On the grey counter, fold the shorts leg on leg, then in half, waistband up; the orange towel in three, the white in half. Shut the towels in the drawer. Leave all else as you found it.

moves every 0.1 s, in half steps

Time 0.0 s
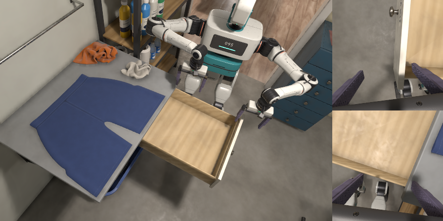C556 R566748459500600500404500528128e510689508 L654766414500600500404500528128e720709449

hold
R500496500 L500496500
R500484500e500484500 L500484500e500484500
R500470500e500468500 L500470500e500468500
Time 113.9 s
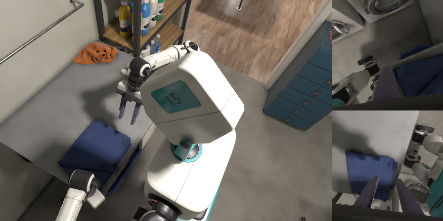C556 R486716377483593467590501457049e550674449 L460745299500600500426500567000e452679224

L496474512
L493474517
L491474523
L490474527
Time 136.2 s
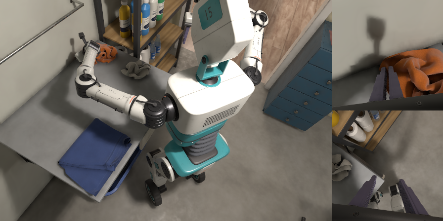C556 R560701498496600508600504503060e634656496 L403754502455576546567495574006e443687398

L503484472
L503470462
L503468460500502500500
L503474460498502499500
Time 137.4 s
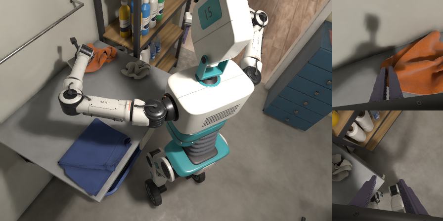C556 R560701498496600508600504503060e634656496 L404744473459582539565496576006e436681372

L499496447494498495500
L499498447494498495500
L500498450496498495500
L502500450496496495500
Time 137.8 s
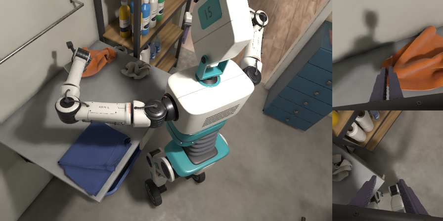C556 R560701498496600508600504503060e634656496 L404743461461585536564497577006e436680362

L505500449496496495500
L507500450496496495500
L510500450496496495500
L512500450496496495500
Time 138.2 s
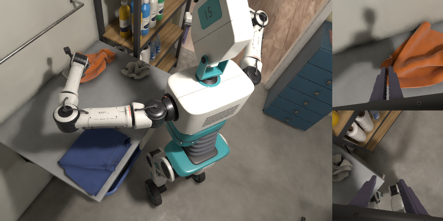C556 R560701498496600508600504503060e634656496 L406743450463587533561496579006e437681353

L512500450496496495500
L512500450498496493500
L514500451498496493500
L515500449496496495500
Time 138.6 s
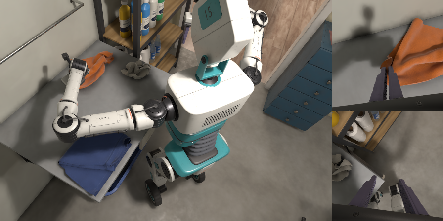C556 R560701498496600508600504503060e634656496 L409742439466589530559495581006e439681344

L517500450496494495500
L517500450498494493500
L517500453498496493500
L517500453496496495500
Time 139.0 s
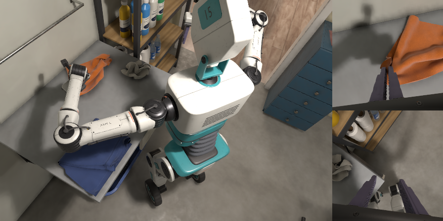C556 R560701498496600508600504503060e634656496 L413742428469591527555494583006e443681335

L520502453496496495500
L520502453498496493500
L522500454498494493500
L523500452498494493500
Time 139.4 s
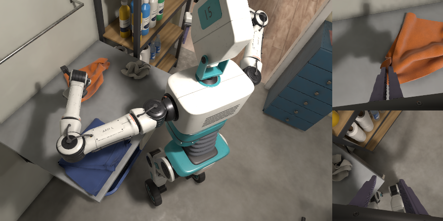C556 R560701498496600508600504503060e634656496 L417742417472593525552493585006e447682326

Re500500500 L524500453496496495500e521510465
L526500455495496494500
L525500456496496492500
L525500456498496493500
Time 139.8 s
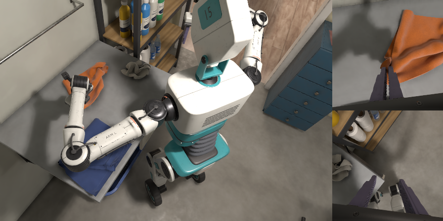C556 R560701498496600508600504503060e634656496 L423742407475594522549493587006e452683319

L522500464498496496500
L515500476498496496500
L507500488
hold
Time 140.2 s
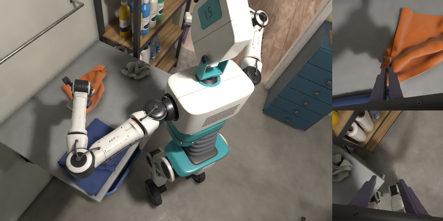C556 R560701498496600508600504503060e634656496 L427742402477595520546492588006e456684314

hold
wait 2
L502500501
L500500503 B500500501
R497500500 L500500503500502500500 B500500503
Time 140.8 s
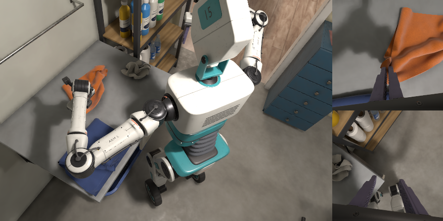C556 R560701498496600508600504503060e634656496 L427742402478595520546492588006e456684314

R496500499 L500500503 B500500505
R496500499500498500500 L501500506 B500500506
R496500499 L501500508500502500500 B500500507
R494500501 L502500511 B500500508
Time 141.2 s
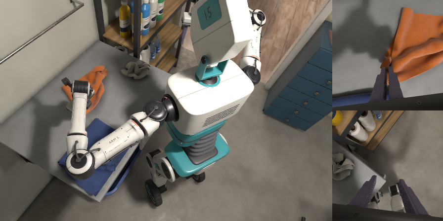C556 R557701497496600508600504506060e631656497 L427742400477595520546492588006e456683313

R496500499 L502500514500502500500 B500500510
R496500499500498500500 L503500517500504500500 B500500512
R494500498 L503500520500504500500 B500500513
R494500498 L503500522500504500500 B500500514
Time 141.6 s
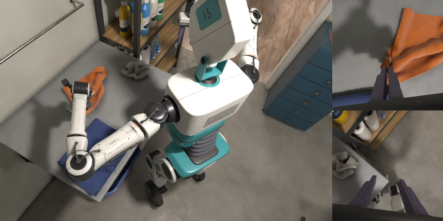C556 R551701496495600507599504510060e626656499 L427742399477595520545492589006e456683312

R496500499 L502500524500504500500 B500500515
R496500499500498500500 L503500527500506500500 B500500516
R496500499 L503500530500506500500 B500500517
R496500499 L503500532500506500500 B500500518
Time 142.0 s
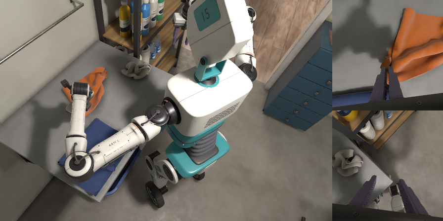C556 R545701495495600507599504516060e619656502 L426742398477595519544493589006e456682311

L504500535500506500500 B500500519
R497500500500498500500 L505498536502508501500 B500500520
R496500499 L504498538502508501500 B500500521
L504500538500508500500 B500500522
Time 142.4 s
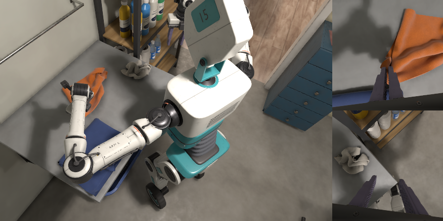C556 R537701493495600507597504523060e611656504 L426742397477595519544493590006e456682310

R498500499 L505500541500508500500 B500500522
R498500499 L505500544501508498500 B500500522
R498500499 L507500545501508498500 B500500523
R497500500 L505500544500508500500 B500500524
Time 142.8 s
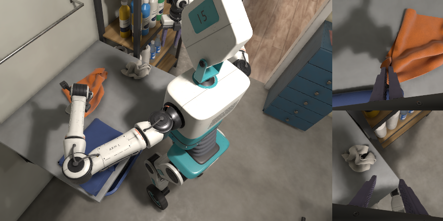C556 R529701490494600506595504530060e602656507 L426742396477595519543492590006e455681309

R497500500 L504500545500510500500 B500500524
R498500499 L506500546500510500500 B500500524
L504500548502508501500e480492537 B500500524
L504500548502508501500e480490537 B500500524
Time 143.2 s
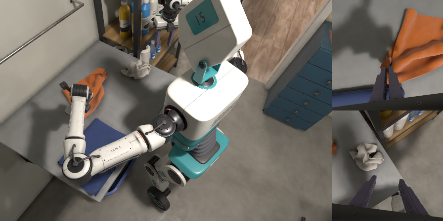C556 R521701486494600506593504537060e592655508 L426742395477595519543492590006e456680308

L506498549500510500500e480492537 B500500524
L507500548500510500500e479496542 B500500524
L504498548500510500500e481496536 B500500523
L506500546500510500500e481494539 B500500523
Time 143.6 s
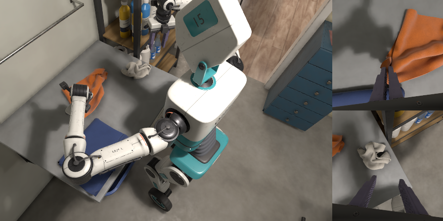C556 R514701482493600505590504543060e583656510 L426742395477595519543492590006e456679309

R502500501 L506500546500510500500 B500500523
L506500546502508501500 B500500522
R502500501 L506500546502508501500 B500500521
L505500544500510500500 B500500521
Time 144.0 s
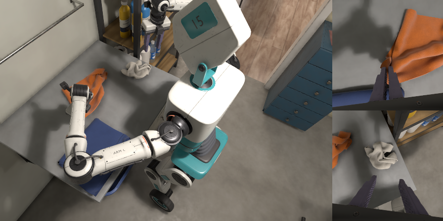C556 R507701478493600505587504550060e575656510 L426742395477595519543492590006e457678309

R502500501 L503500542500508500500 B500500520
R502500501 L505500541500508500500 B500500519
R503500502 L505498541500508500500 B500500518
R503500502 L506500539500508500500 B500500517
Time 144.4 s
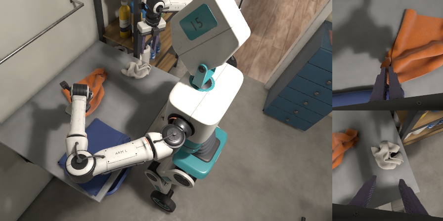C556 R502701474493600504584504555060e568656510 L426742396477595519543493590006e458677310

R503500502500502500500 L505500536502506501500 B500500516
R503500502 L504500535502506501500 B500500515
R503500502 L503500532500506500500 B500500514
R503500502 L503500530500506500500 B500500512
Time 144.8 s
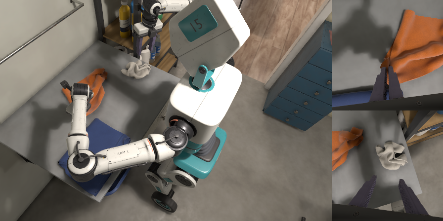C556 R499701471492600504581504558060e562656510 L426742397477595519544493590006e459677311

R505500504500502500500 L503500527500506500500 B500500511
R505500504 L504500525500506500500 B500500510
R503500502 L503500522500504500500 B500500508
R503500502 L502500521500504500500 B500500507
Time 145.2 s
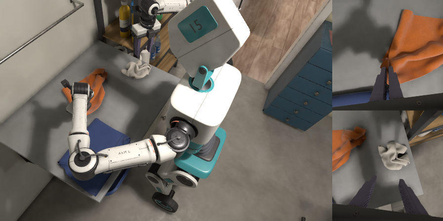C556 R497701470492600504580504560060e559656510 L427742398477595519545493589006e460677312

R503500502500502500500 L501500516 B500500506
R503500502 L502500514500502500500 B500500504
R505500504 L502498511502502501500 B500500502
R504500505 L500498510500502500500
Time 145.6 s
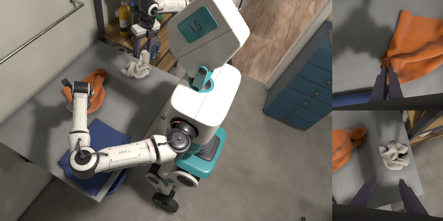C556 R497701469492600504580504560060e559656511 L427742399477595520545492589006e460677313

R505500504500502500500 L500500507500502500500
hold
R502500501 L502500501
hold
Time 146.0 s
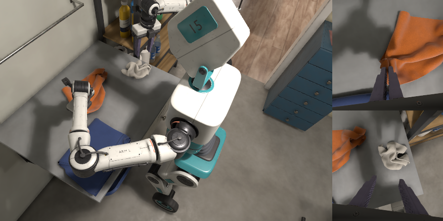C556 R497701470492600504580504559060e559657511 L427742400477595520546492588006e460677314

L500500503
hold
hold
hold
R497500498500498500500 L506496502
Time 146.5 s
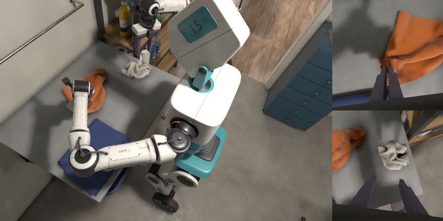C556 R497701470492600504580504559060e559657511 L427742401477595520546492588006e460677314

R493500492502496501500 L512492507501498498500
R488500489500492503500 L520486510
R485502486500490503500 L526484512501498498500
R482504484502490504500 L532482514500496497500
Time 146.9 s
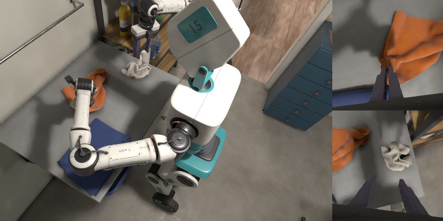C556 R495701468491599504577504564060e557657510 L431740403478595521545491589006e460676315

R479502482502488504500 L534482511501496496500
R477502481502488504500 L538482509502496497500
R477504481502488504500 L538484506501496496500
R477506481502486504500 L536486505501498496500
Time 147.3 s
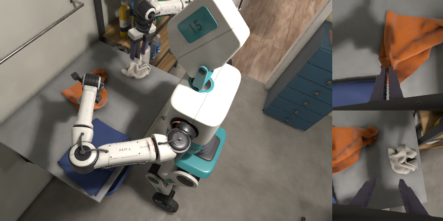C556 R490702464487599505571505570060e553656508 L439736405480596520541490590006e460675316

R476506482502486504500 L538488503502498497500
R476506482502488504500 L538492496501496496500
R475506479502488504500 L539496491501496496500
R474508481501488506500 L539498491501496496500
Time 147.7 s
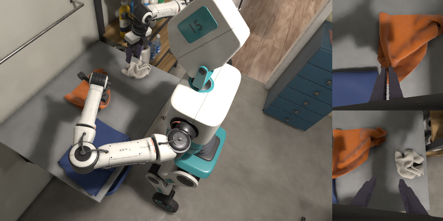C556 R485704459484599505563506577060e548657505 L447734404481596521539488591006e460674315

R474508481501490506500 L538500489501496496500
R473508483502490504500 L540500487501496496500
R471510481502490504500 L541500485
R471512481501490506500 L543500485500496497500
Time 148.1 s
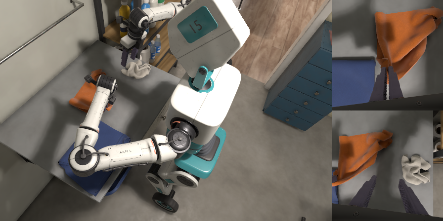C556 R479705455481598505556507582060e544658502 L456734402483596521536486592006e461674313

R471514481501490506500 L545500483501496496500
R471514481502490504500 L546500482501496496500e505494486
R470514480502490504500 L545500479501496496500e506490485
R472514484501490506500 L543500479501496496500
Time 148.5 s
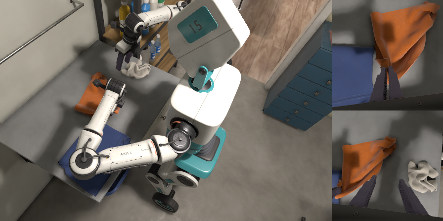C556 R472709451477597504550508586060e540659499 L466734398485596521533484593006e462673310

R475514487501490506500 L537500480
R480510490500494503500 L529500484501498498500
R484506491499496502500 L521500488501498498500
R492504494
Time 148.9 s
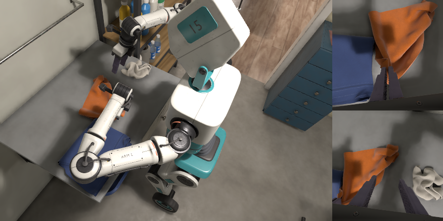C556 R468711448475597503545509589060e537661498 L473734394485596522531483594006e463673307

L504500498498500499500
R500500500502500501500
hold
hold
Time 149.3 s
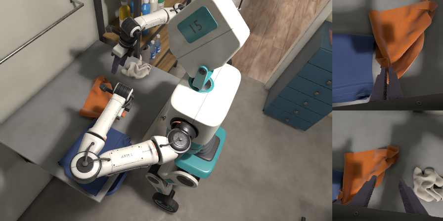C556 R467711448474597503544509589060e537661497 L474734394486597521531484594006e463672307

hold
R502500501
R500500500
R495502496497504498500
R489504492494510498500
R480506487490518497500
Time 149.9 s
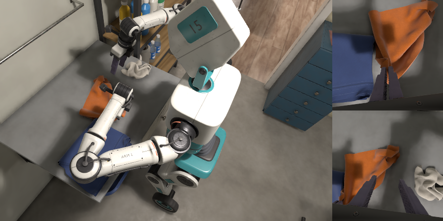C556 R466712447475597502548510587060e536661497 L474734394486597521531484594006e463672307

R473506483488524496497
R470508480488524496500e478498476
R471510479487524498500
R473510480487526498500
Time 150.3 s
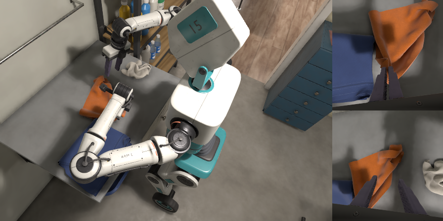C556 R460713443479598497563516576057e531662492 L474734394486597521531484594006e463672307

R473510480485524496500
R471512479485524496500
R473512480487524498500
R474512478487524498500
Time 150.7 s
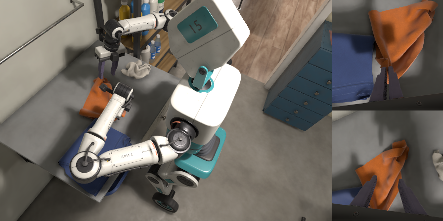C556 R454716438481598491577521560057e527664487 L474734394486597521531484594006e463672307

R474512478487526498497
R474514478487526498500
R474514478487524498500
R475514479486524495500
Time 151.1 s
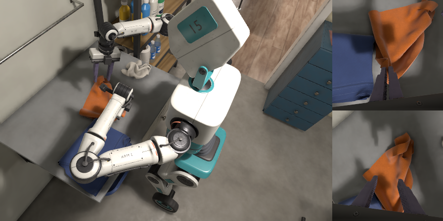C556 R448719433481597484588524542054e524667483 L474734394486597521531484594006e463672307

R477516478486524495500
R475516479487524498500
R475514479487524498500
R477516478487526498500
